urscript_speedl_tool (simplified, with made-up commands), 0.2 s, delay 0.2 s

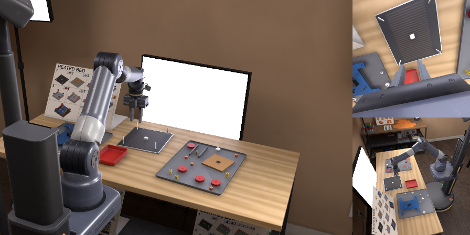R -163 837 1793, 0 100 -1, 94 0 -34, 34. Base. Camera 976, 1 42 91, 100 -3 0

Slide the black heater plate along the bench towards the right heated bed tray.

speedl(in_tool([0.102, 0.039, 0.138, 0.00, 0.00, -0.03]), a=5)
rq_move(177)
set_base([0.000, 0.000, 0.00])
